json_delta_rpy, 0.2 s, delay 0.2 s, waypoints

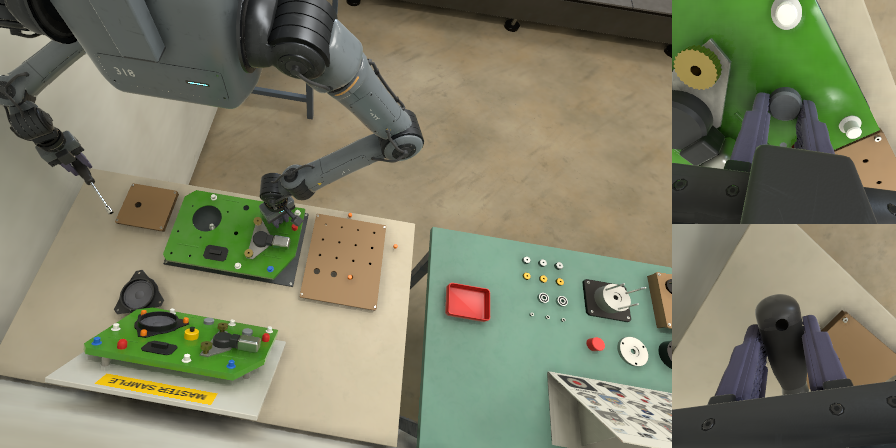R 54 -465 136, -1 0 -100, -75 66 1, 33. L 87 162 56, 0 0 -100, -71 71 0, 26. Base. Camera 544 358 1135, -40 -1 -92, -15 99 5

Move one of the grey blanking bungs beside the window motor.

{"right": {"position": {"x": 0.3, "y": -0.6, "z": 1.1}, "rotation": {"roll": 0.1, "pitch": -0.1, "yaw": 0.0}, "grip": 0.01}, "left": {"position": {"x": 0.0, "y": -0.1, "z": 0.0}, "rotation": {"roll": 0.2, "pitch": -0.2, "yaw": -0.8}, "grip": 0.42}, "base": {"forward": 0.0, "left": 0.5, "turn_left": 0.0}}
